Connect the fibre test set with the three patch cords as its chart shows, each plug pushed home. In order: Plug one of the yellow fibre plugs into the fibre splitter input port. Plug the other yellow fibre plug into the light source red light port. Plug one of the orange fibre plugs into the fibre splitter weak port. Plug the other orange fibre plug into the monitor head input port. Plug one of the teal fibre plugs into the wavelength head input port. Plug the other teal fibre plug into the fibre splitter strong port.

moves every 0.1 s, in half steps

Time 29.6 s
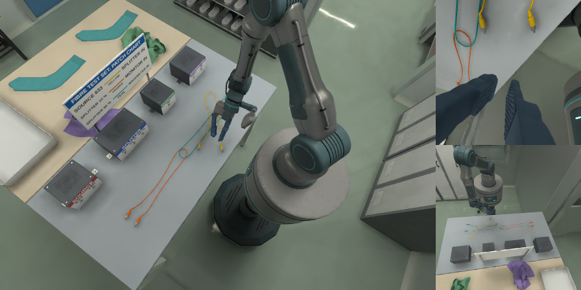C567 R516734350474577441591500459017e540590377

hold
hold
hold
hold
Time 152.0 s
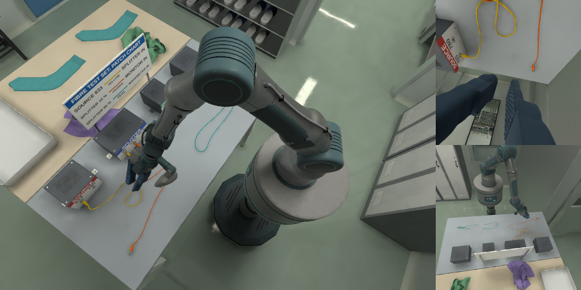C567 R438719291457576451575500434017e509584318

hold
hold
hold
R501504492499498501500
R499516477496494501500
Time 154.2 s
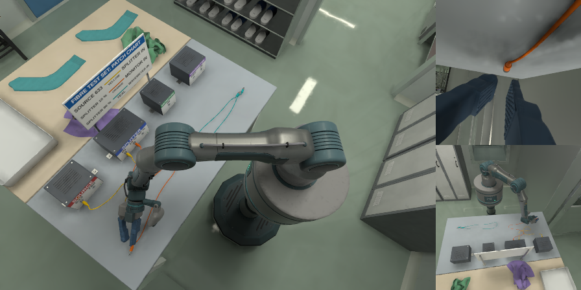C567 R431760244489549414596483477017e483643303

R499500489500502500500
R498504477
R497510466
R496516464501502502500
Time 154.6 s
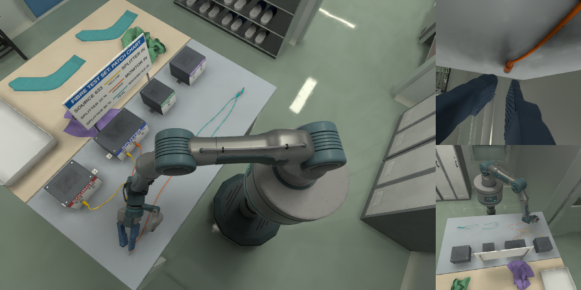C567 R429762239488549414596483477017e483645300

R499522476
R505524491
R504522500
R507518501
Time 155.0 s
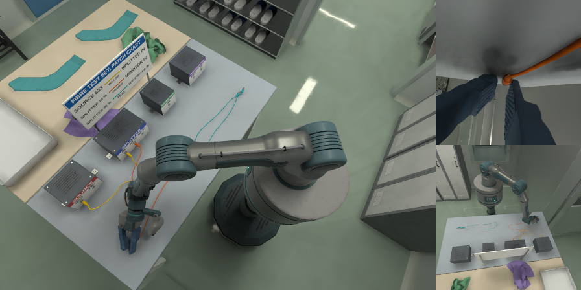C567 R430767236487550414596483476017e483650298

R506510499
hold
hold
R504502500499500498483
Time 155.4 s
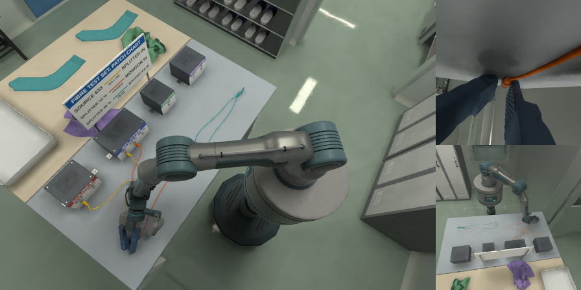C567 R430767236486549414596484476017e483651297

hold
hold
hold
hold
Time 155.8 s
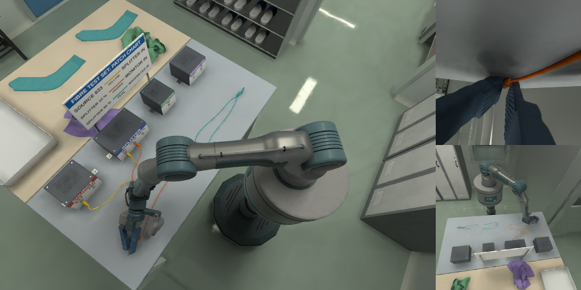C567 R430768236487549414596483476010e483652298

hold
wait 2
R506486499
R505468502
R504448509501506502500
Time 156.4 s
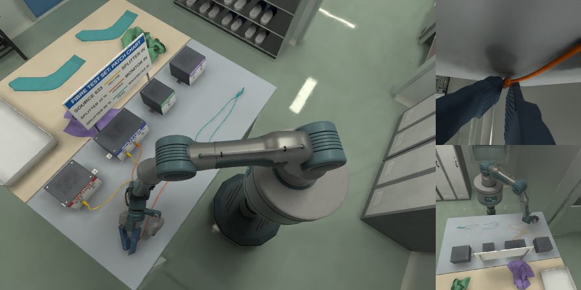C567 R430766236487549414595483476009e483649297

R506440526501512502500
R515446560501518502500
R523458592501524502500
R527466614501532502500
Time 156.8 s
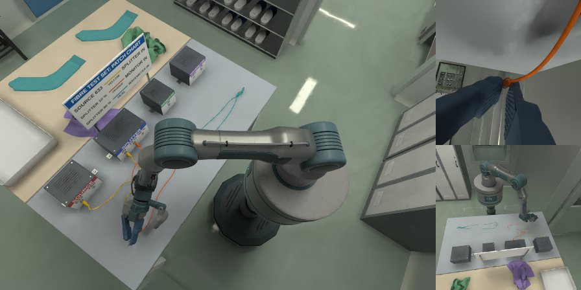C567 R432755248475550417592485463009e484634304

R529468622501536502500
R530474625502538503500
R532478628503540503500
R531484628503544503500
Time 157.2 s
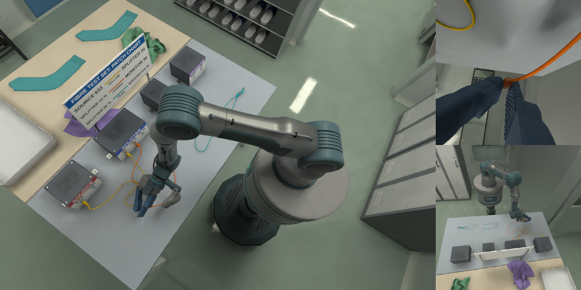C567 R438750274452550428578487439009e487624319

R531486629503546503500
R532492630503546502500
R531494632505546503500
R532498633505548503500
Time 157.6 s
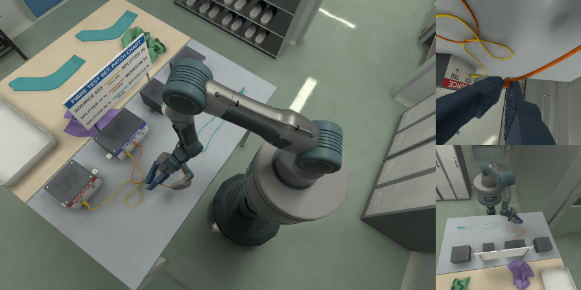C567 R444748302431551449554490417009e491620335

R533498634505548503500
R533498634506548502500
R534498634506550502500
R534500635504550501500
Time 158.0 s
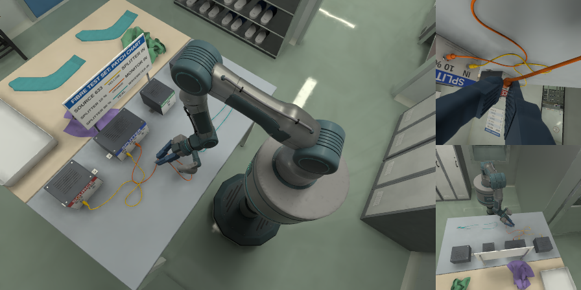C567 R451748330417551477523493403009e496621349

R534500635504548501500
R535500635506546500500
R535500634506546500500
R536502634506544500500
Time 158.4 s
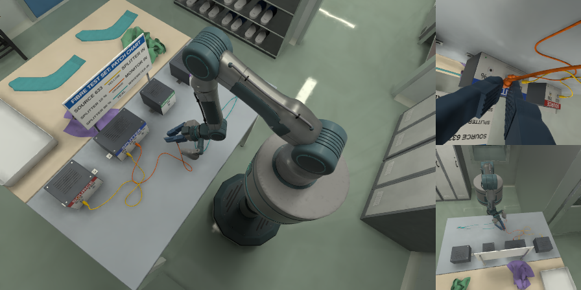C567 R459748358414551506490496401009e502621362

R536502634504542499500
R533504634504540499500
R526506634504538499500
R506510625504532499500
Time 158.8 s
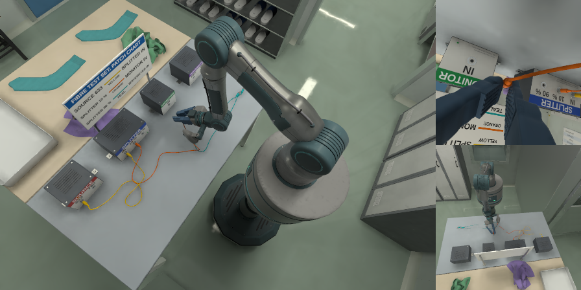C567 R466749386420551531463499407009e510622372

R485510608504526498500
R471508574502516499500
R471504540
R481502515
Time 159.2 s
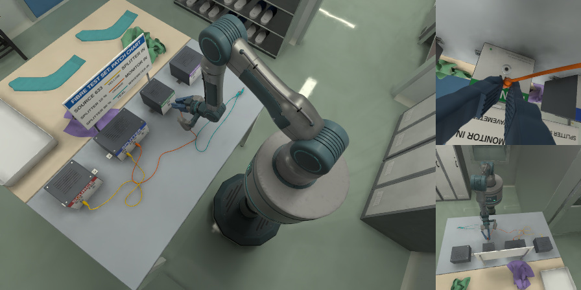C567 R461751403425551541452500412009e512623375

hold
hold
hold
hold
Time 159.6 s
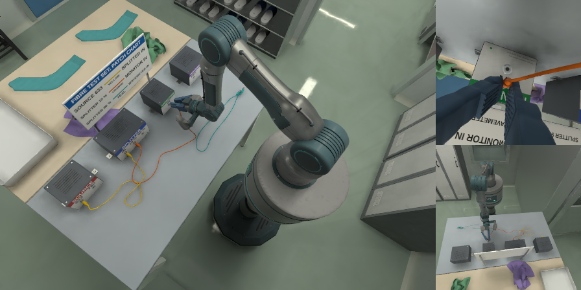C567 R460752403425551541452500412009e512624375

hold
R498498496
hold
hold
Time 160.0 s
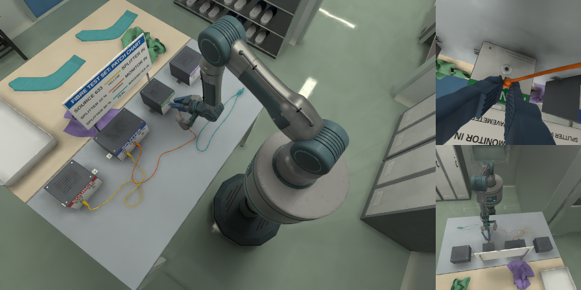C567 R460752403425551541452500412009e511624375

R501496497
hold
hold
hold
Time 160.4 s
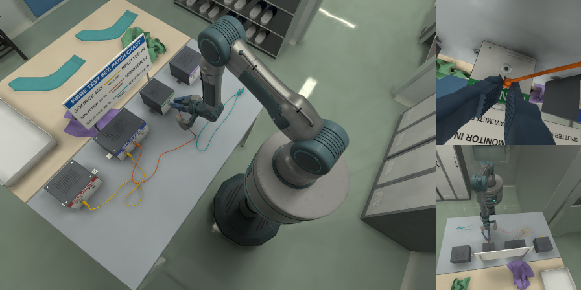C567 R460752403425551541452500412009e511624374

hold
hold
hold
hold
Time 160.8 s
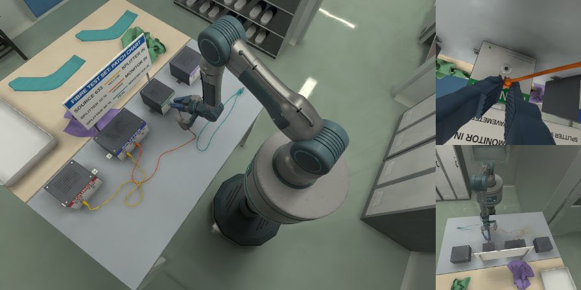C567 R460752403425551541452500412009e511624374

hold
hold
hold
hold
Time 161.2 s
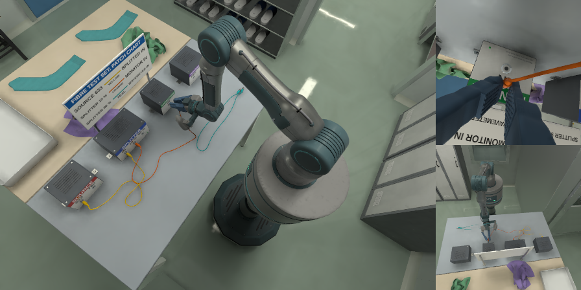C567 R460752403425551541452500412009e511624374

hold
hold
hold
hold
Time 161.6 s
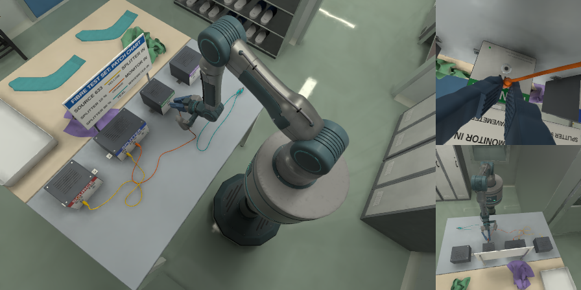C567 R460752403425551541452500412009e511624374

hold
hold
hold
hold
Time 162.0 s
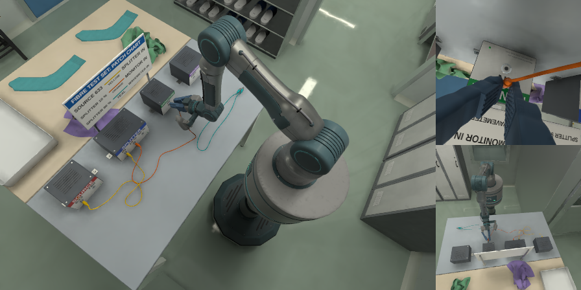C567 R460752403425551541452500412009e511624374

hold
R500500500
R500504500
R499508498
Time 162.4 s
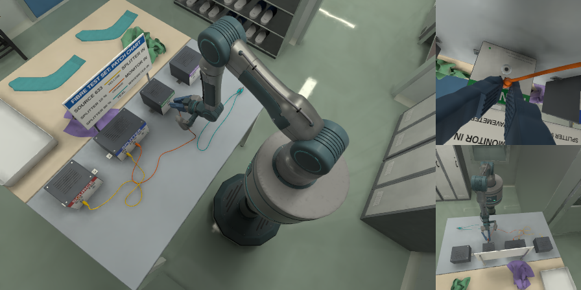C567 R460752403425551541452500412009e511624375

R499508498
R499508498502502499500
R500510500
R500510500
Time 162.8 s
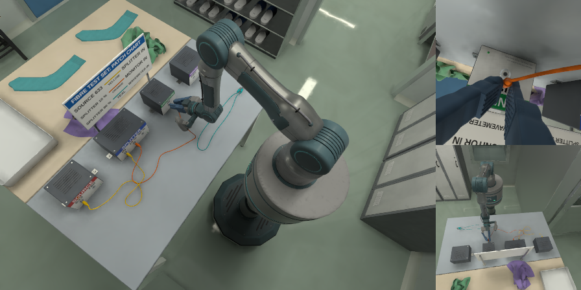C567 R459754403425551542452500412009e510627374

R499508498
R499508498
R499508498
R498508501
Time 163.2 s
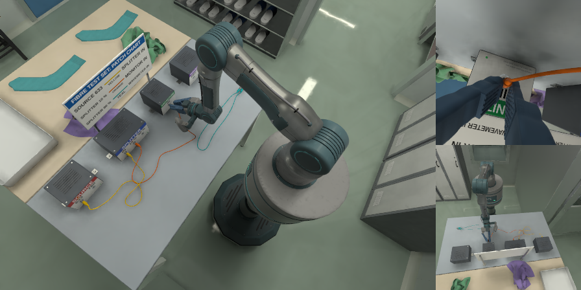C567 R459757404425551542452501413009e510629375

R496508502
R495506503
R494504501
R492500502
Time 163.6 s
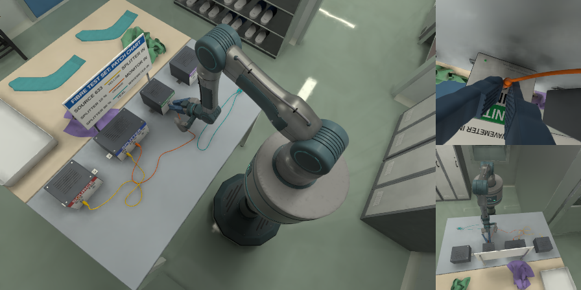C567 R458759405425551542452501413009e509631375

R491498505501500502500
R491496505504500507500
R489494506508500514500
R486492508508500514500
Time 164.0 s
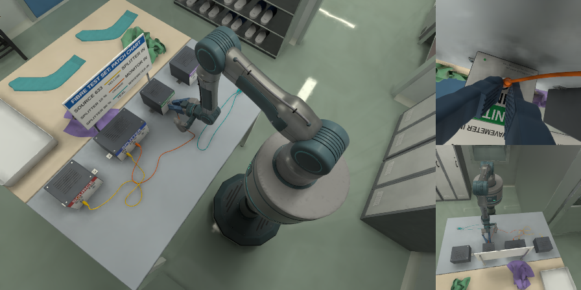C567 R457759405424549543451500413009e509634375

R485492511505500509500
R482490513503500505500
R479490512
R481492511
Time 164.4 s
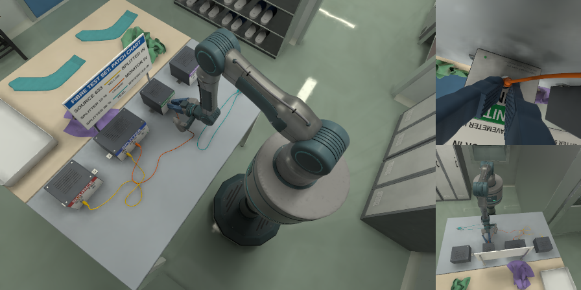C567 R455759406422545544451500413009e509635375

R502498499500500500500
R502496499501500502500
hold
R499496498
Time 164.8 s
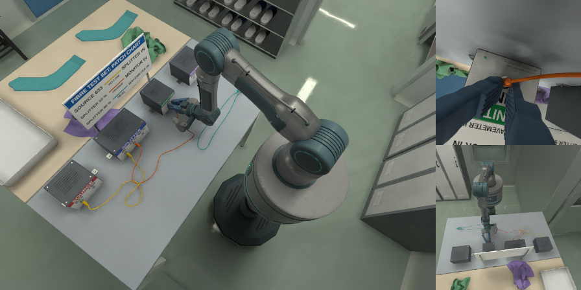C567 R456759406422545544451500413009e509635375

hold
hold
R501494497504498502500
R502494496
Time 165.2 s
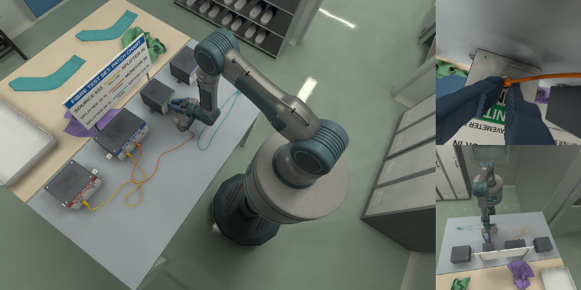C567 R456759406422544544451500413009e509635376

hold
hold
hold
hold
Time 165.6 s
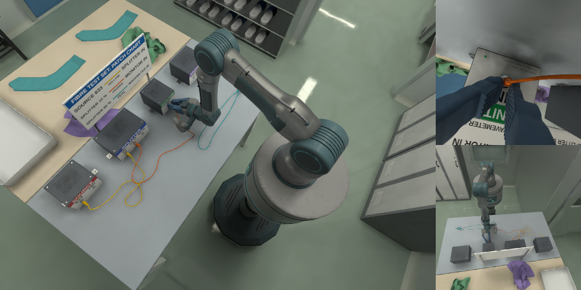C567 R456759406421543544451501413009e509636376

hold
hold
hold
hold
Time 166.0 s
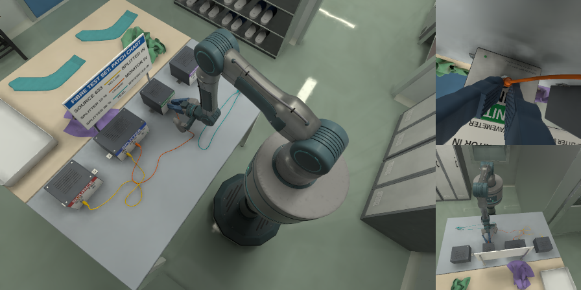C567 R456759406421543544451501413009e509636376

hold
hold
hold
hold
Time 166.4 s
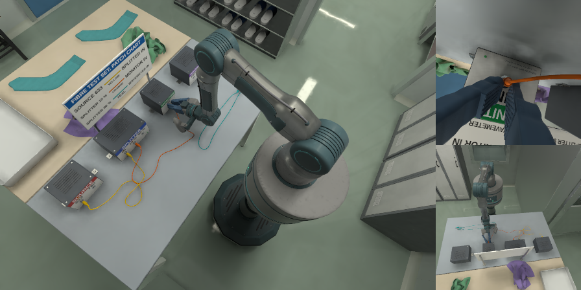C567 R456759406421543544451501413009e509636376

hold
hold
hold
hold
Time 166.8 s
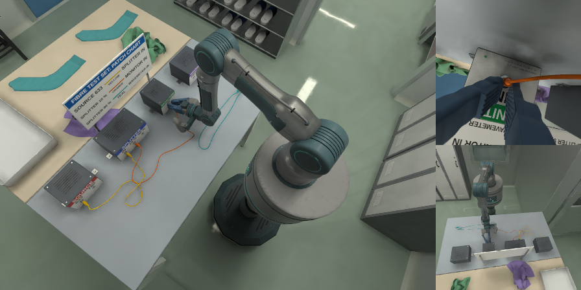C567 R456759406421543544451501413009e509636376

hold
hold
hold
R503496496500500500510
R503496496500500500508
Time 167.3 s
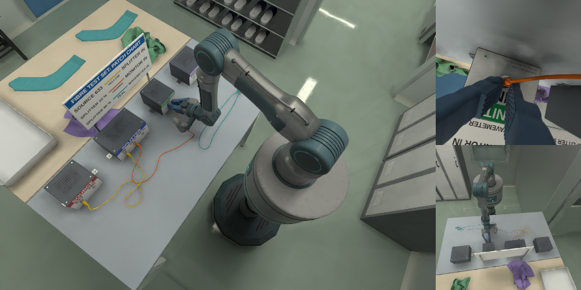C567 R456759406421543544451501413009e509636376

hold
hold
R502496499
R503486496
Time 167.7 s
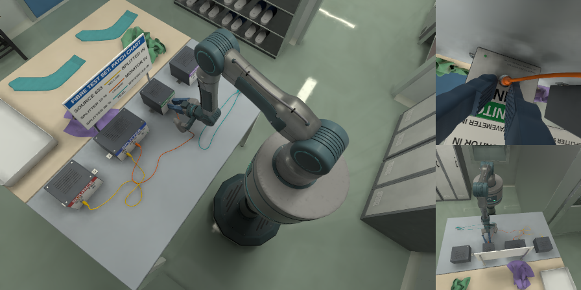C567 R456758406421543544451501413017e509636376

R510472492
R524458482499504498500
R542452472498512496500
R562456463493530492500
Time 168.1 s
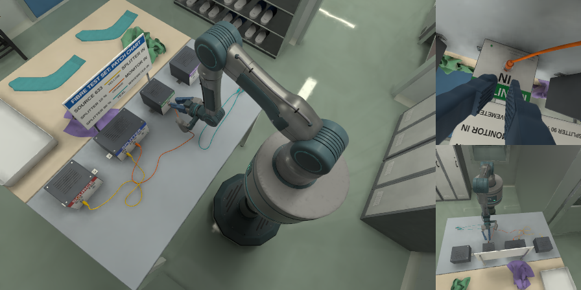C567 R462750402425545548446500416017e509627373

R575462457491544489500
R578468455489552488500
R578472456488556486500
R576476457487556487500
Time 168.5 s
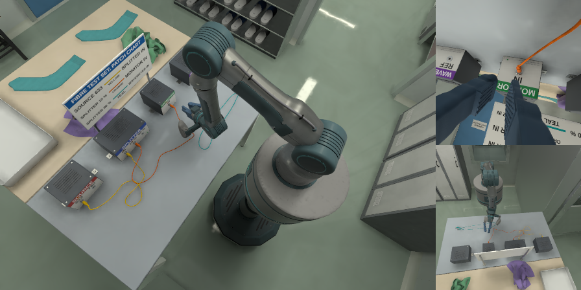C567 R478744393451556566420500441017e502615357

R575476455486556489500
R575476456484558492500
R574476456483558493500
R575476453481556494500
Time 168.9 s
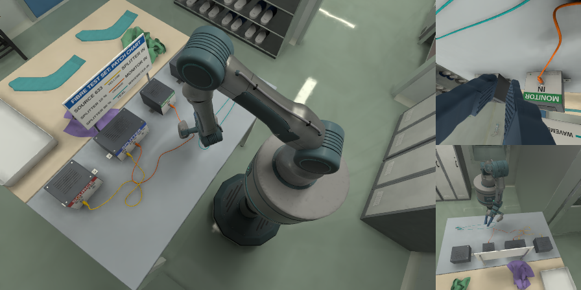C567 R493739384482566573403499476017e500603340

R577476450480556496500
R577476449482552499500
R571476450484546499500
R556482462488534500500
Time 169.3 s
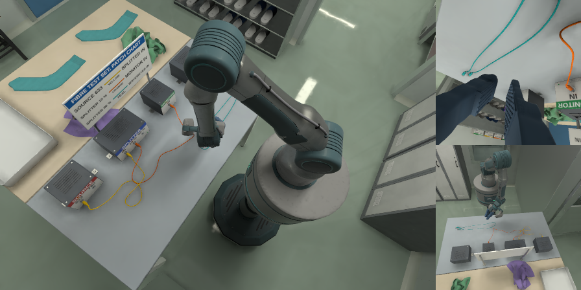C567 R508734373506575566401499510017e505592331

R536488475492522501500
R519494488496512499500
R507496495
R504498499
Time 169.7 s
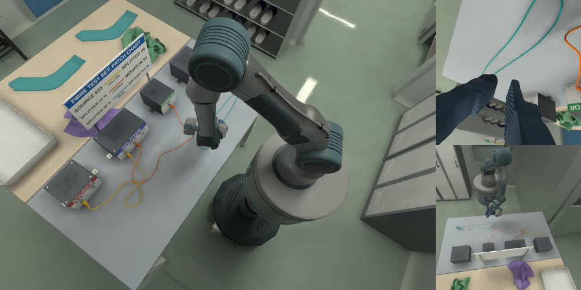C567 R511734371511577563402500518017e507589329

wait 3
R504498501
R505500503
hold
hold
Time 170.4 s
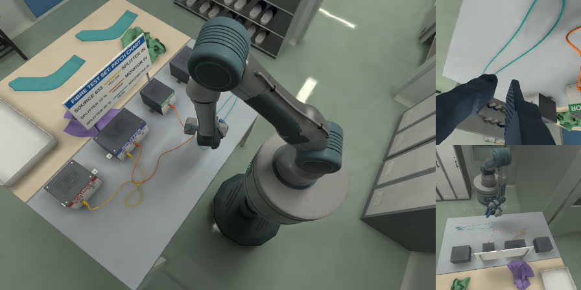C567 R511734372511577563402500518017e507589330

hold
R510500510502502502500
R519506527504504501500
R533516555507508503500
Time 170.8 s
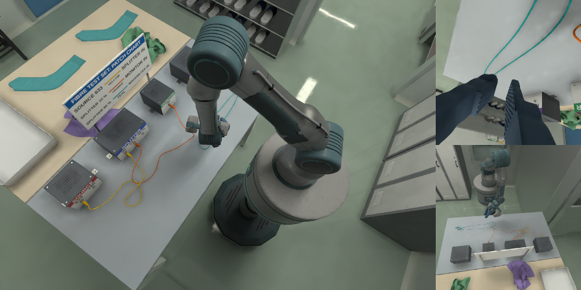C567 R513735374512576564402499519017e506591332

R544524579511512504500
R556530596515516503500
R559530603519518503500
R560530605520520505500
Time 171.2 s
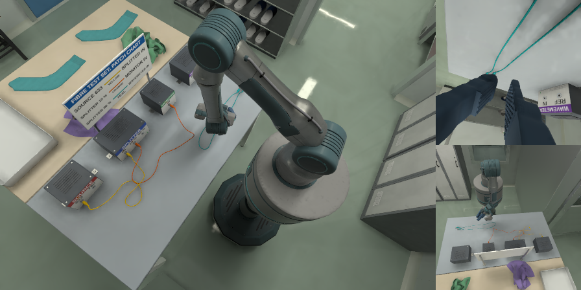C567 R524742396519569570405494531017e506601351

R562532606522520503500
R562532606522520502500
R562532604522522501500
R562532603521522500500
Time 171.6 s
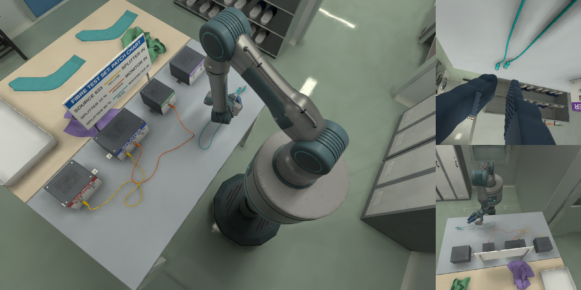C567 R536748416528559575410488542017e512615371

R560534602519520500500
R555536593517516500500
R547538580514512499500
R533534554
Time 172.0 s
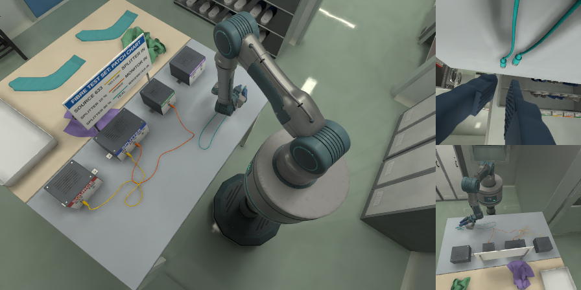C567 R548757438538550578417483552017e522629386

R519526529503502500500
R507512510
hold
hold
hold
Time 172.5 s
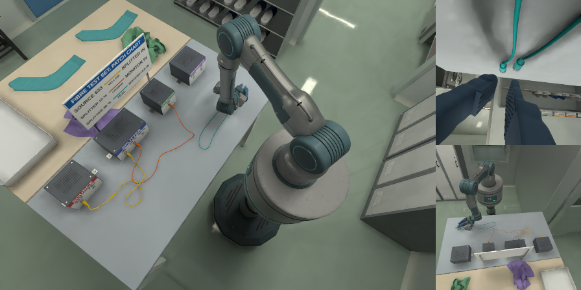C567 R550760440538550578417483552017e525633390

hold
R500496497
R499496496
hold
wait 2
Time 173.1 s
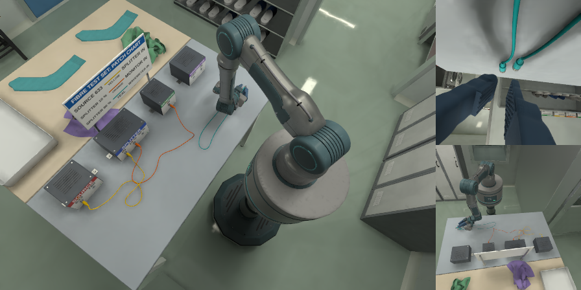C567 R549760440538550578417483552017e525633389

R510500507500498500500
R518504516500494500500
R526510525500490500500
R528514528503490500500
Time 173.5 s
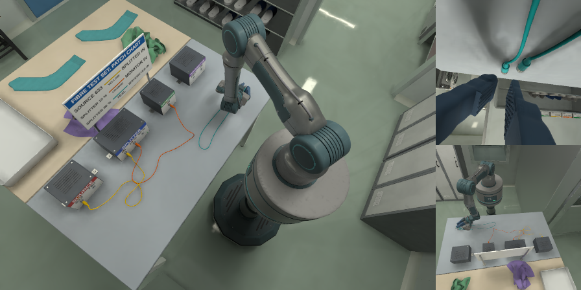C567 R553762444535550580414483548017e529635393

R518520521
R505526509500498500500
R496524501
R496520498
